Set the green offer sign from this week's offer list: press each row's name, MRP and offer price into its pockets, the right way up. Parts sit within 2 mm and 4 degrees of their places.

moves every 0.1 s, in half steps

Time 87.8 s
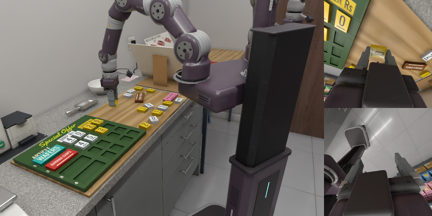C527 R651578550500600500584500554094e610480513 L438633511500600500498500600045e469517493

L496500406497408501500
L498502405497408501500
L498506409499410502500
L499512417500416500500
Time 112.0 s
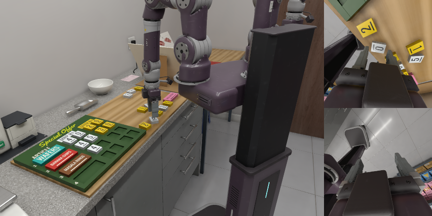C527 R651578550500600500584500554094e610479514 L486640497500600500467500594053e497515488

L501518503
Re500498500 L501536503e497534505
L501538503e498536503
Re498502499 L500528500e498528499
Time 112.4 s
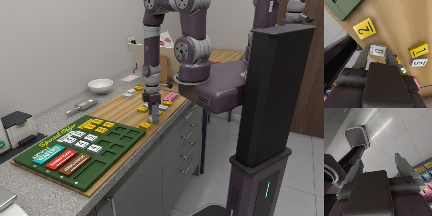C527 R651578550500600500584500554094e610479514 L486646498500600499467501594053e496521489

L501516498e497514501
L501504498502500501460e498504499
L501500498502500501460e500500500
L498498499500500500460e500498500
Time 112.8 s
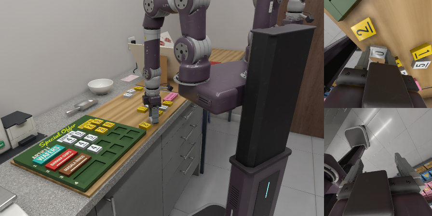C527 R651578550500600500584500554094e610479514 L487648498500600500467500594045e496523489

L498500499500500500490e500500500
L500496500500500500490e501496498
L500474500500500500490e510480487
L497452498
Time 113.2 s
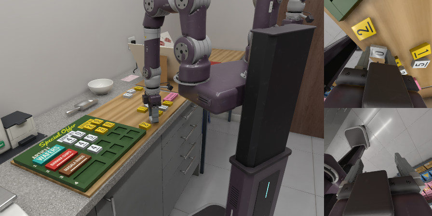C527 R651578550500600500584500554094e610478514 L487646498500600500467500594045e497521488

L487442486501494498500
L474446472499488497500
Re500502500 L452460450498478499500e474464460
L432476430497468501500
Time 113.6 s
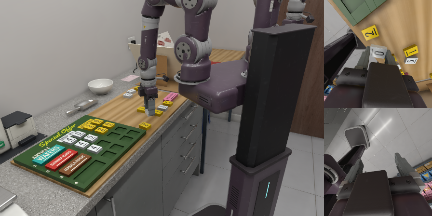C527 R652579550500600500584500554094e610478514 L481635492500600501459499591045e496511481

L417486415497462501500
L411492409497460501500
L410496406497458501500
L411500404497458501500
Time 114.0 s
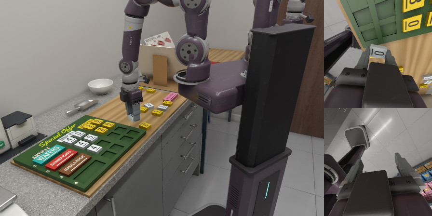C527 R651578550500600500584500554094e610478514 L465633474501600501435500576045e487511468

L410502406497460501500
L412508407497460501500
L419514416496462503500
L431520427496468503500
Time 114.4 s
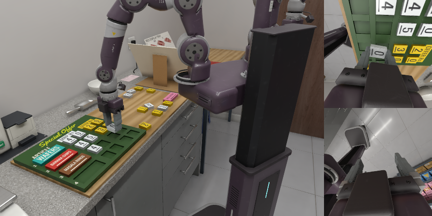C527 R651578550500600500584500554094e610478514 L447635455501600501417500555045e477516456

L448522446497476501500
L466522463499484502500
L483514481499492502500
hold
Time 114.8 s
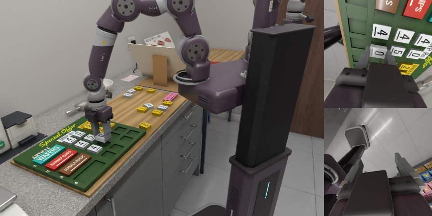C527 R651578550500600500584500554094e610478514 L439639446500600501410500544045e472521451

hold
hold
hold
hold
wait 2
